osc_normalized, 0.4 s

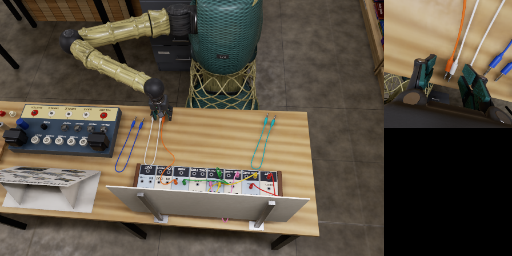R 510 -278 887, -2 0 -100, 0 -100 0, 61. Base. Camera 1233 19 2160, -46 -10 -88, -8 99 -7

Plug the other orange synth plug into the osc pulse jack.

[0.000, -0.013, 0.032, -0.012, 0.079, 0.237, -0.10, 0.000, 0.000, 0.000]
